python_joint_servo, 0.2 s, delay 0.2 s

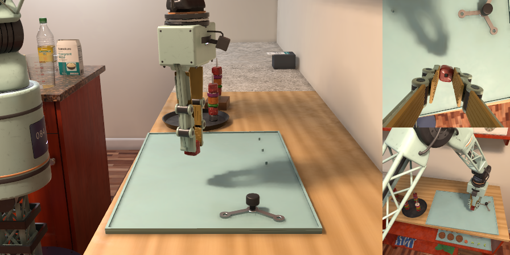R joints 37 41 97 -1 41 -17, 681 -489 995, 1 -2 -100, -33 -94 1, 29. Torso joints 159. Base. Camera 745 -1412 1308, -7 95 -30, 100 6 -3
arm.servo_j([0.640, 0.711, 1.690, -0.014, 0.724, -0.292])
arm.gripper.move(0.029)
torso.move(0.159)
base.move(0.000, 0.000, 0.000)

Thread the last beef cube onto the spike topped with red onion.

arm.servo_j([0.548, 0.620, 1.820, 0.000, 0.702, -0.284])
arm.gripper.move(0.026)
